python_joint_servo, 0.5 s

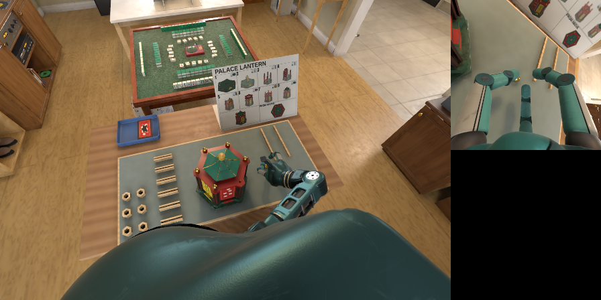R joints 83 22 67 55 -102 11, 313 -439 89, 69 -37 -62, -38 -92 13, 28, tips 0 -22 153, 19 11 152, -19 11 152. Torso joints 752. Base. Head -37 57. Camera 86 -42 834, 44 -33 -84, -60 -80 0
arm.servo_j([1.457, 0.382, 1.164, 0.954, -1.772, 0.199])
arm.gripper.move(0.028)
arm.move_thumb(0.000, -0.022, 0.153)
arm.move_index(0.019, 0.011, 0.152)
arm.move_middle(-0.019, 0.011, 0.152)
torso.move(0.752)
base.move(0.000, 0.000, 0.000)
head.move(-0.644, 0.996)

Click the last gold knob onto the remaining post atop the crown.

arm.servo_j([1.384, 0.445, 1.189, 0.644, -1.869, -0.076])
arm.move_index(0.020, 0.011, 0.152)
